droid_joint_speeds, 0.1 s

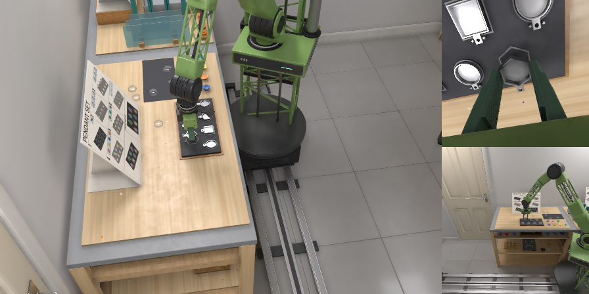R joints 7 35 114 0 31 55, 768 -89 51, 0 0 -100, 89 46 0, 37. Torso joints 603. Base. Camera 1859 461 1359, -61 -24 -75, -34 94 -3

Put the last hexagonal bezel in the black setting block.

[0.00, 0.10, 0.04, 0.00, -0.14, 0.00, 0.67, -0.001, 0.000, 0.000, 0.00]
